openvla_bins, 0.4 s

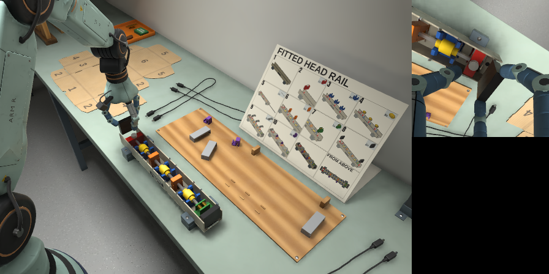R -237 -51 1013, 4 75 66, -61 -51 61, 58, tips 0 -36 147, 33 19 147, -32 18 146. Base. Camera 752, -2 -74 -67

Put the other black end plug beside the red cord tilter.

129 143 143 128 128 128 78 128 128 128 127 128 128 129 128 128 128 128 128
